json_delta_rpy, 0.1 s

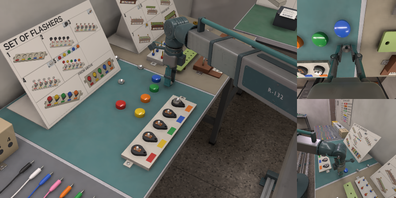R 622 -319 18, 0 0 -100, 0 -100 0, 26. Camera 213 649 771, 35 -69 -63, -86 -50 6

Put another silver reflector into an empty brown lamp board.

{"arm": {"position": {"x": 0.3, "y": 0.0, "z": 4.6}, "grip": 0.16}}
